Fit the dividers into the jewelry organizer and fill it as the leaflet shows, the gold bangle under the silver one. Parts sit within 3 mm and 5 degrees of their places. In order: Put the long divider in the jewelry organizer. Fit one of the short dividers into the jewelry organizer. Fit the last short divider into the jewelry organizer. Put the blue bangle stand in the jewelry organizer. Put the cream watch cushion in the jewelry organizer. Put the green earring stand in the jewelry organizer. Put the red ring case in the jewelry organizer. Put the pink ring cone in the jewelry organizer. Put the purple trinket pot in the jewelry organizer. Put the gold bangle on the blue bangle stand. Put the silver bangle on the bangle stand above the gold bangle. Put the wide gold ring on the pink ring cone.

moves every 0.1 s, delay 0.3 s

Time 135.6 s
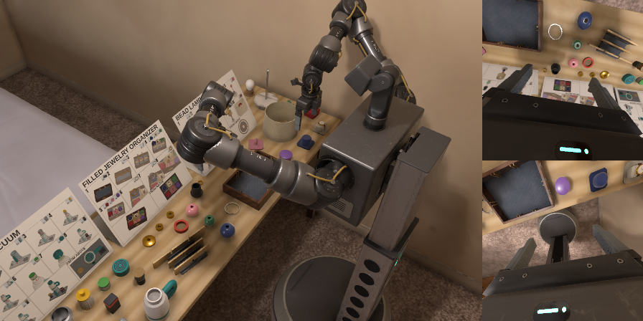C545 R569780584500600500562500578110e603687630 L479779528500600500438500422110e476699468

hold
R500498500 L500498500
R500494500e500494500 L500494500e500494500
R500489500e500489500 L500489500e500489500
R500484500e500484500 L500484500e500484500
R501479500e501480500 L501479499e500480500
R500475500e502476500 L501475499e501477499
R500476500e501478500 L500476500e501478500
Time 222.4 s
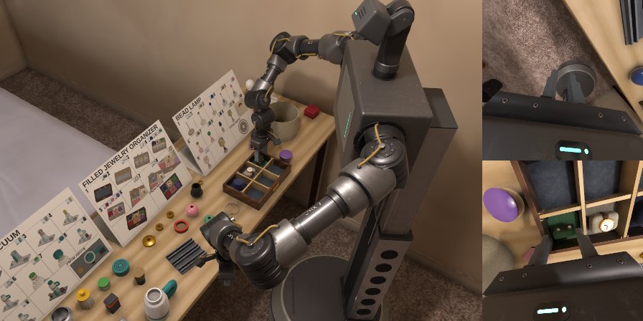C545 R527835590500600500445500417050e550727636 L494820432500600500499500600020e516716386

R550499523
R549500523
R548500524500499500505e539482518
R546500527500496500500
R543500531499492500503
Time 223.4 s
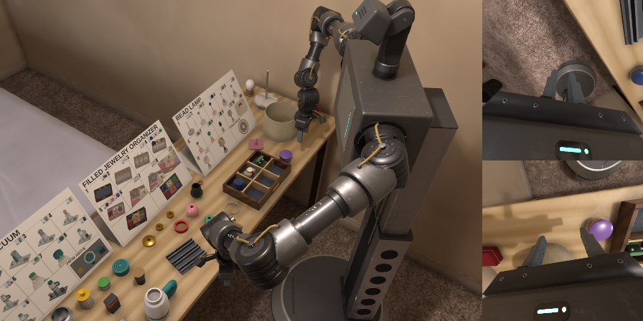C545 R576829618500600500455500411065e590710658 L494820432500600500499500600020e516716386

R514500553500467501505
R511500552500466500500
R509500552500466500503
R508500553500465500500
R508501552501466500500
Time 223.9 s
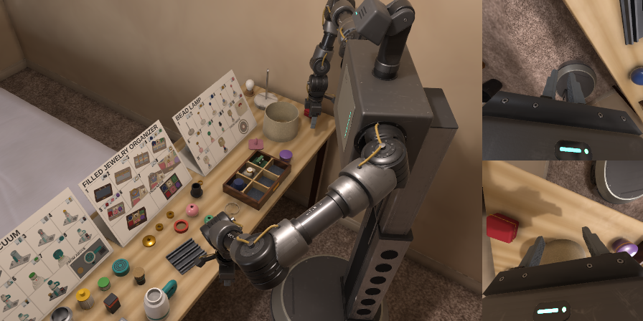C545 R587829642500600500498500400073e602699660 L494820432500600500499500600020e516716386

R508504547501469500500
R507508539500474500500
R504512525500483500500
R502514513501491500500
R500510504
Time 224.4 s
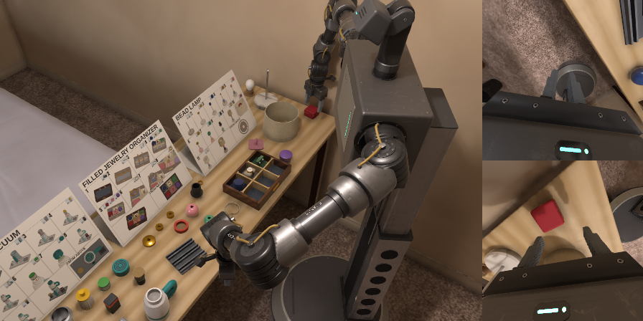C545 R593830673500600500563500423076e602699660 L494820432500600500499500600020e516716386

hold
hold
R501499500500500500500
hold
R500504500
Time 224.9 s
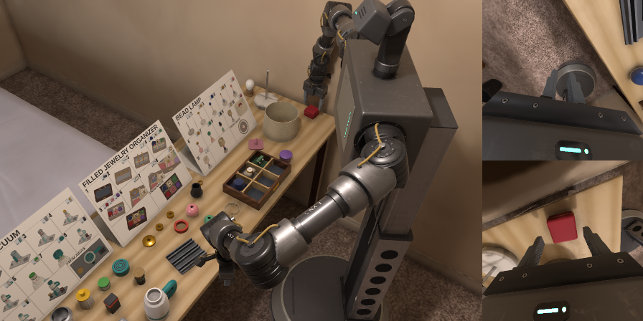C545 R594835680500600500576500435076e599705659 L494820432500600500499500600020e516716386

R500511500
R500514500
R500513500
R500508499e493508498
R500503500
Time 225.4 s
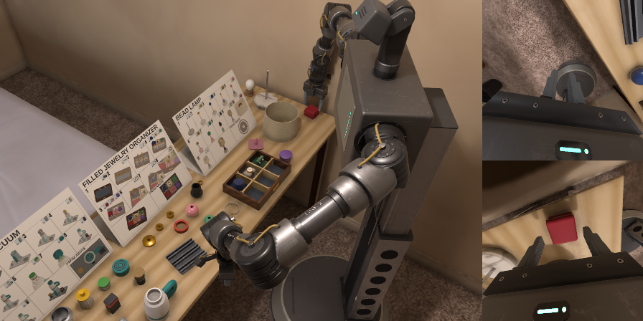C545 R594837680500600500576500435076e599707659 L494820432500600500499500600020e516716386

hold
hold
R500499500500500500472
hold
hold
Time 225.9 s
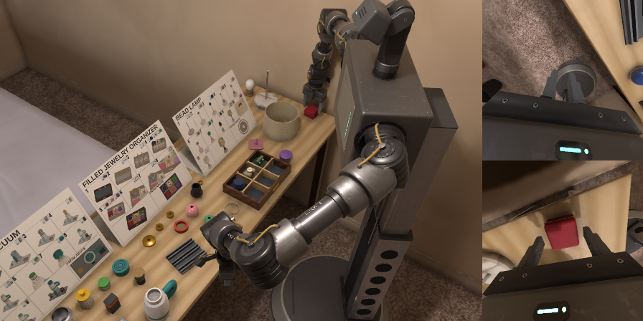C545 R594841680500600500576500435076e596711658 L494820432500600500499500600020e516716386

hold
hold
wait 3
R500487500
R500473500
R498460499
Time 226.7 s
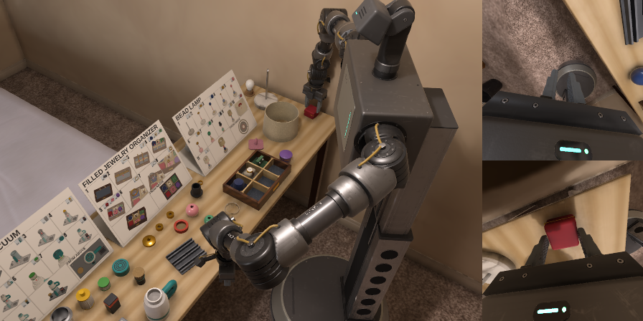C545 R594841680500600500576500435057e596711658 L494820432500600500499500600020e516716386

R495453497
R489451495
R481454494
R471459491
R464466489500499500500
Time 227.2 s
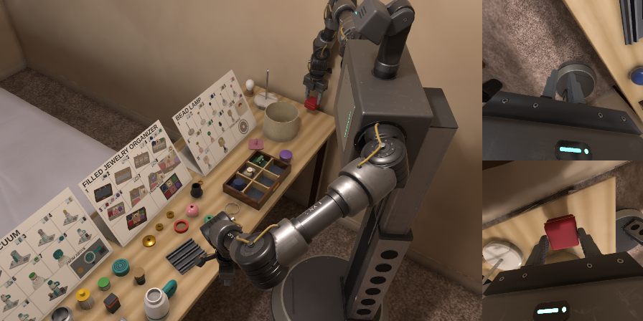C545 R593825680500600500576500435057e604695660 L494820432500600500499500600020e516716386

R457475487
R453485486
R450492484499499500500
R450497484
R451499483500499500500
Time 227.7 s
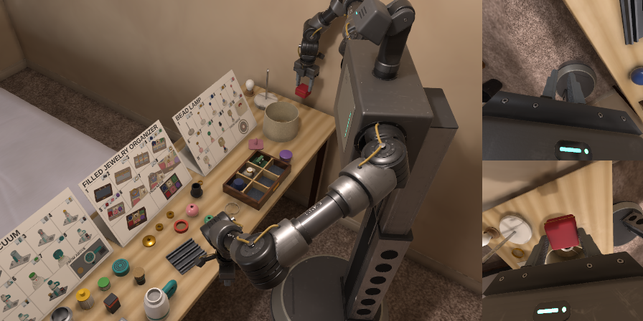C545 R579805675500600500576501435057e611684660 L494820432500600500499500600020e516716386

R452500479
R455500473
R459500468500499500500
R465499462
R472499457500499500500e472511495
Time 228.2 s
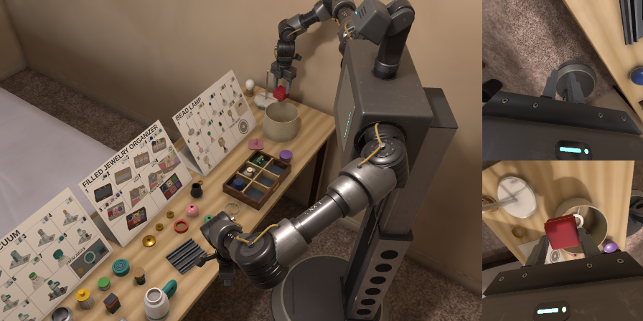C545 R550802665500600499577500436057e597694661 L494820432500600500499500600020e516716386

R478500453500498500500e475509495
R484500451e476510494
R490500448500499500500
R493500448500499500500
R495500448
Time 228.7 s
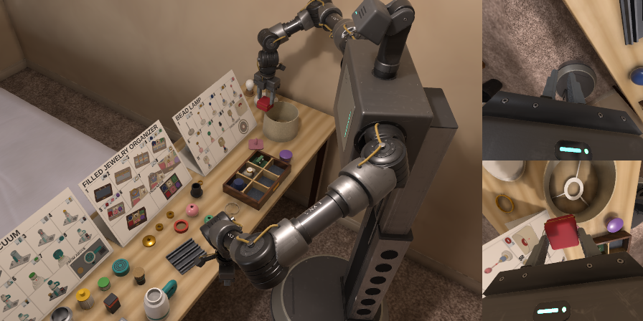C545 R532802643500600500579500438057e582701658 L494820432500600500499500600020e516716386

R495500448500499500500
R495500449
R495500448500499499500e461511481
R494499448e454502477
R494499448500499500500e451496473
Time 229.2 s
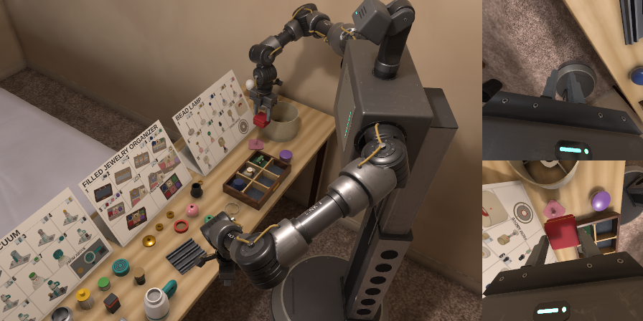C545 R528802615499600500580501440057e568709653 L494820432500600500499500600020e516716386

R494500448500498500500e449493468
R495501448e450495463
R495503448e452496458
R495505448499499500500e457500454
R495507450e466509454
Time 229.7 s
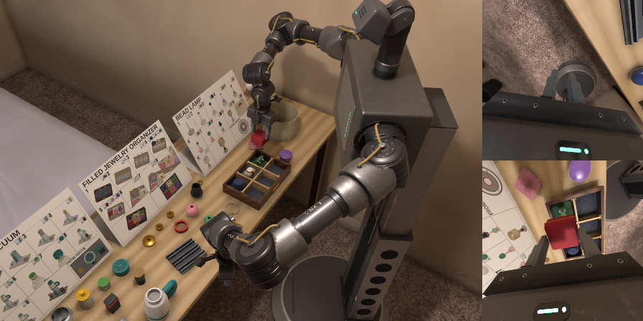C545 R525802586500600500581500441057e543710639 L494820432500600500499500600020e516716386

R495511450500499500500
R495517454500499500500
R496522459
R497530470500499500500
R498536481
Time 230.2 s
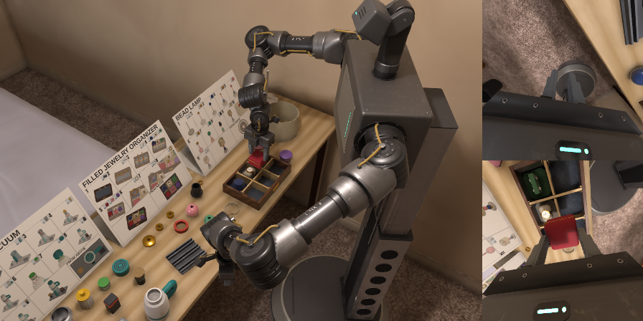C545 R522806558500600500582500443057e522713614 L494820432500600500499500600020e516716386

R499532492
R500524499499500501500
R501513501
hold
hold
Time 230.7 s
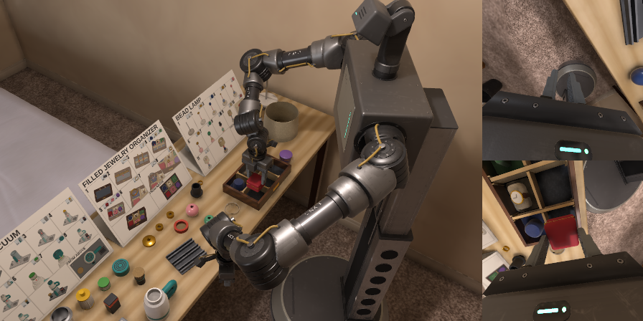C545 R520822543501600501583500444057e519726598 L494820432500600500499500600020e516716386

hold
R500506501500499500500
R500512501
R500516501
R500517501
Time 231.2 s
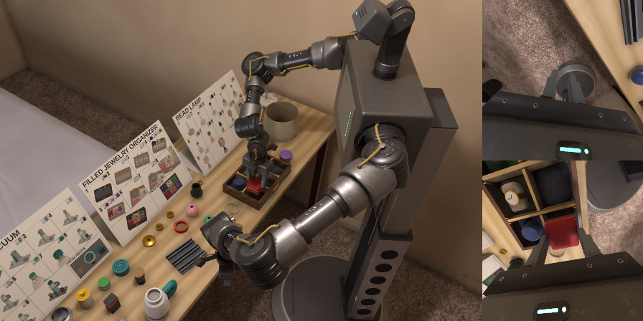C545 R520826543500600500583500444057e520728598 L494820432500600500499500600020e516716386

R500516500
R500514499
R500511500
R501509500500500500510
R500505500500500500509
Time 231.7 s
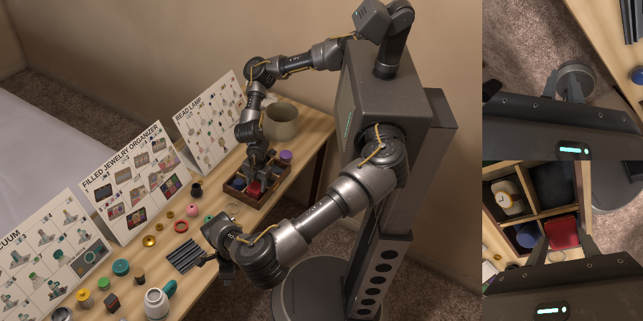C545 R520834544500600500583500444057e523733597 L494820432500600500499500600020e516716386

hold
hold
hold
hold
R500489504
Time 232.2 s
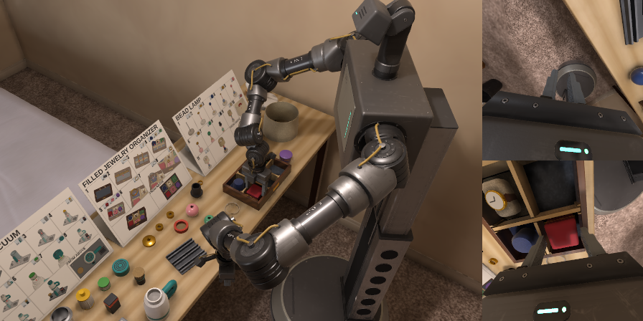C545 R520838544500600500583500444066e524735596 L494820432500600500499500600020e516716386

R501478511500500500496
R501477525
R502483539500500500492e507480536
R502490548
R502496553500500500496
R503499552
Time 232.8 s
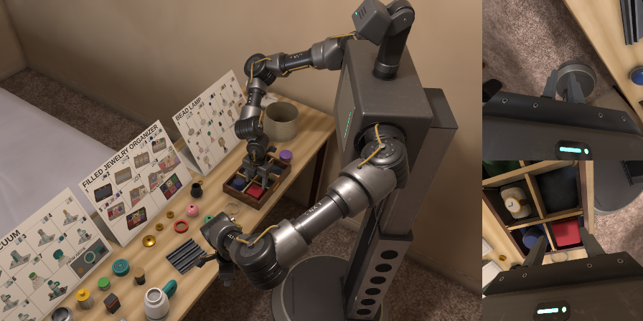C545 R520831549500600500583500444062e524730603 L494820431500600500499500600020e516716386

R503499552500500500496
R502500554
R502500553500500500496
R502500553
R502500554500501500496e525484526
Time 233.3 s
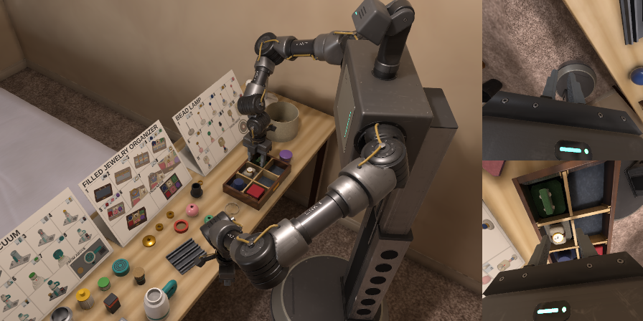C545 R522828577500600500583500444050e535722626 L494820432500600500499500600020e516716386

R502501553
R502502552500500500497
R502504547
R502507539
R501512526
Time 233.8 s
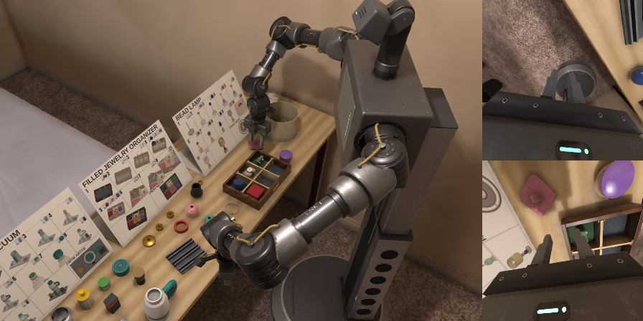C545 R522828607500600500583500444042e549715642 L494819432500600500499500600020e516716386

R500514513
R500509504
hold
hold
hold
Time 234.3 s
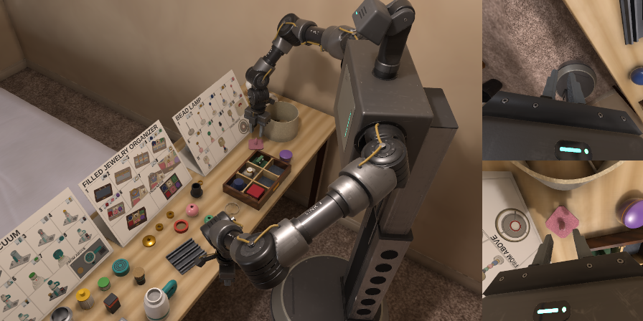C545 R523833625500600500583500444039e555715645 L494819432500600500499500600020e516716386

R500509500
R500519499
R500523499
R500522500
R500518500
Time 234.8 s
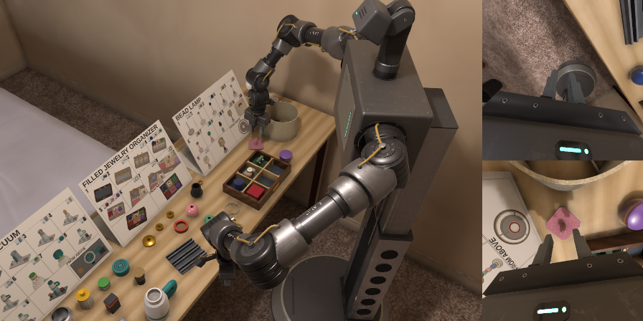C545 R523835625500600500583500444039e555716645 L494819432500600500499500600020e516716386

R501512500
hold
R500501500
R500500500500500500470
R500500500
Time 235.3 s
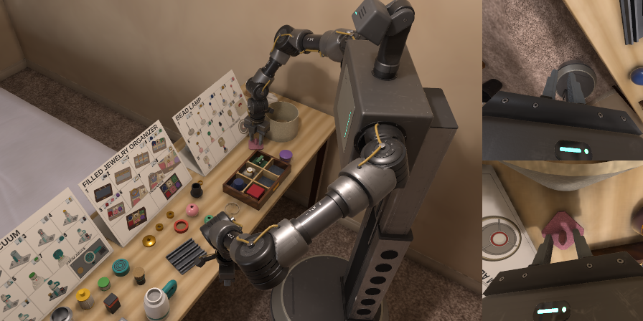C545 R523846625500600500583500444039e553724640 L494820432500600500499500600020e516716386

hold
hold
hold
hold
hold
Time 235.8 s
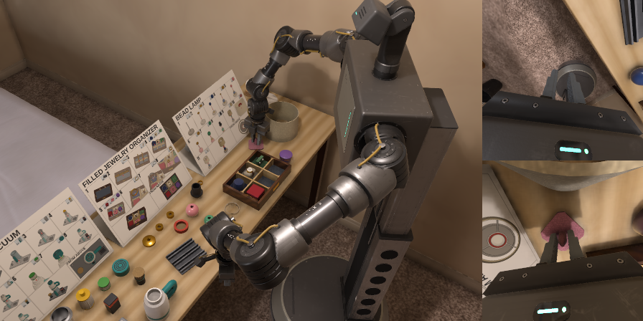C545 R523846625500600500583500444015e553724640 L494820432500600500499500600020e516716386

R500500500500500500495
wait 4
R500486500
R500472499
R500463498500501500500
R501459494500502500500
R503462482500505500500
R505470469500508499500e496486502
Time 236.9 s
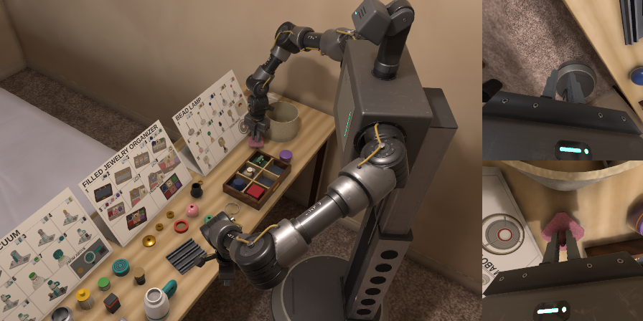C545 R523840624500600500583500444014e554720643 L494820432500600500499500600020e516716386

R505482457500511499500e487496494
R505491449500514500500e481505488
R507497447500515500500
R507499446500514500500
R508500446499514499500
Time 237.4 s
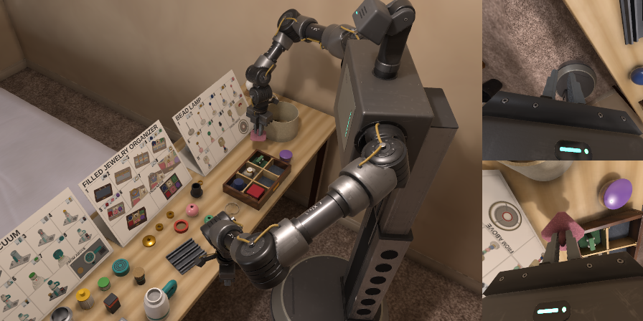C545 R525823612500600500575500434014e554711646 L494819432500600500499500600020e516716386

R507501447499515499500
R507502447500515500500
R507503448500514500500
R506508454500512500500e476519462
R504514465500510500500e483518467
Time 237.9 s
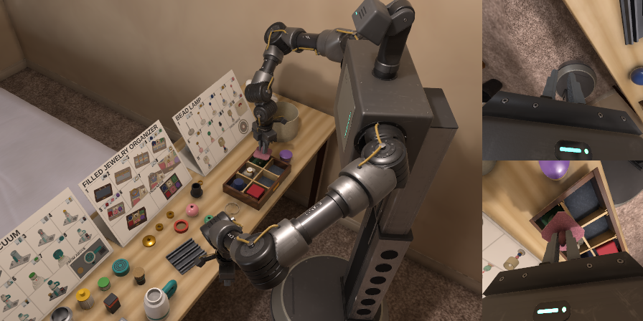C545 R529822582500600500554500416014e541719633 L494819432500600500499500600020e516716386

R503518479500506500500
R502519492
R501512499
R501504500
hold
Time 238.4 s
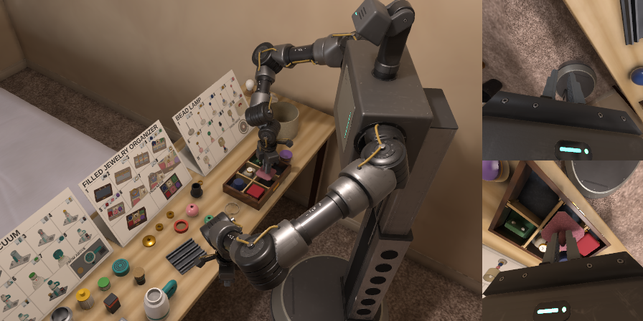C545 R532828561500600500537500407014e531730616 L494820431500600500499500600020e516716386

hold
hold
R500500500500501500500
R500500501500501501500
R500500501499500503500
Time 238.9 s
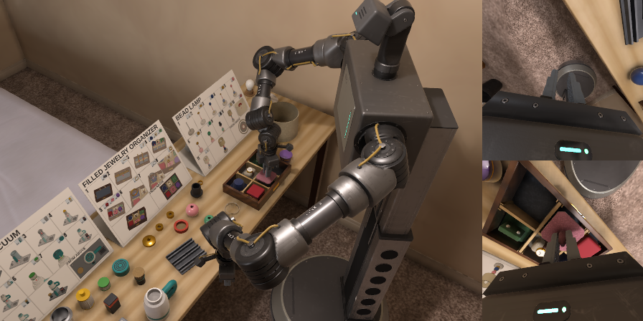C545 R532831561500600500536500407014e532732615 L494820432500600500499500600020e516716386

R501500500499500505500
R501500500499501507500
R501499500499501506500
R501499500499500505500
hold
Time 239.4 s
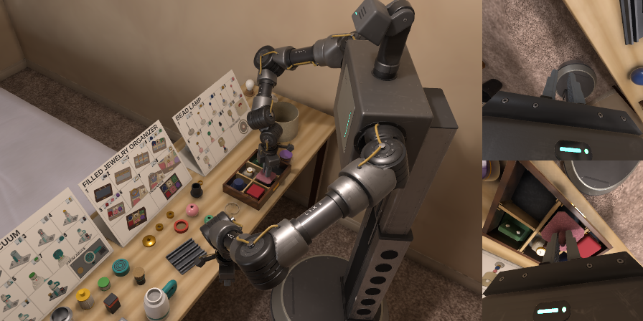C545 R532831561497600499536500407014e533732617 L494820432500600500499500600020e516716386

hold
hold
R501506500500500501500
R501513500
R501517500
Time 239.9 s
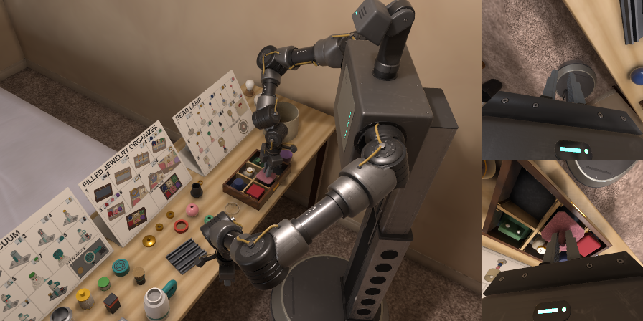C545 R532831561488599498535502406014e535733619 L494820432500600500499500600020e516716386

R500518500
R500518500
R499516500
R500513500
R500509500499500500514
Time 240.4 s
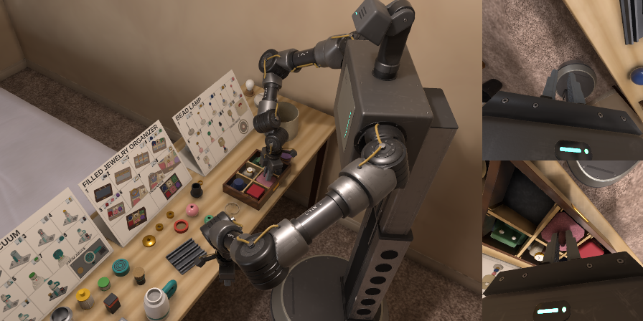C545 R532838561488599498535503406014e538737618 L494820432500600500499500600020e516716386

hold
R501505500
hold
hold
hold
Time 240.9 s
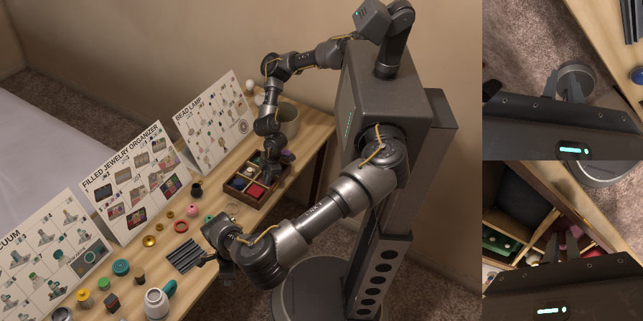C545 R532844561488599498535502406021e539740617 L494820431500600500499500600020e516716386

hold
hold
R500487500
R501473501500500500504
R503464506501499500500
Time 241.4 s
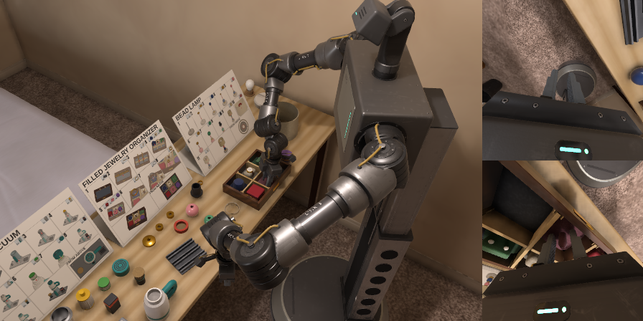C545 R532844561488599497535502406028e540741617 L494820432500600500499500600020e516716386

R507463513501499499515e494476513
R514472524501499497500e504476523
R522482537501498496513e519479533
R526492544501497496500e530482538
R527498546501497496513e536484537
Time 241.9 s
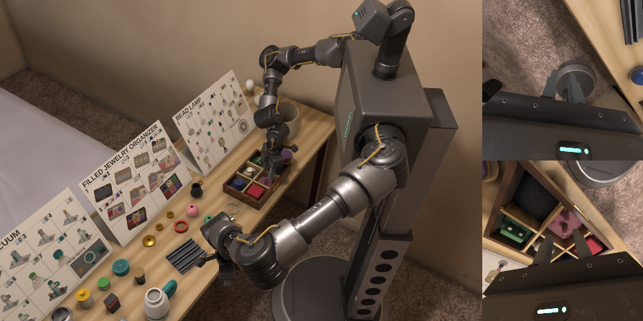C545 R534830563488599498536502407043e538733622 L494820432500600500499500600020e516716386

R528501546501497496500e539484535
R527503545501497496508
R523508538501498496500
R518514531501498497500
R511519519
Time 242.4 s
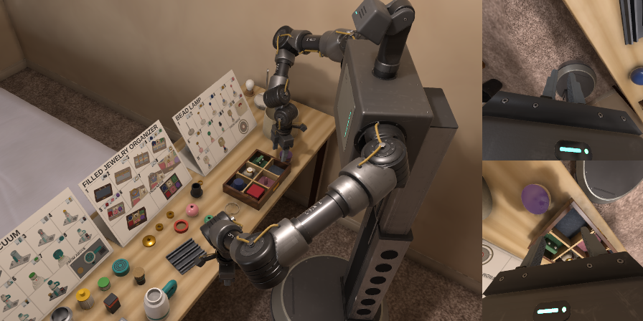C545 R547826586495600499541501409069e554723641 L494820432500600500499500600020e516716386

R505519507
R501512502
hold
hold
hold
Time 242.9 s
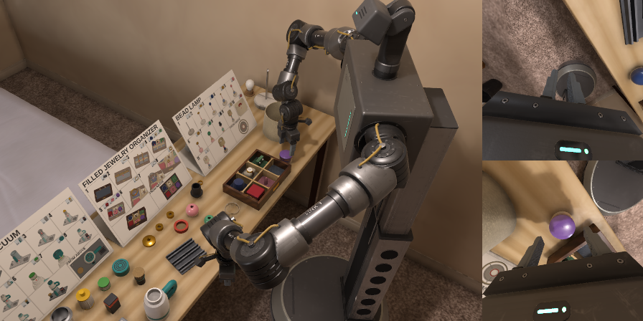C545 R556834600500600500543500410077e565722647 L494819432500600500499500600020e516716386

R501512500
R501523501
R500523501
R500516500
R500508500
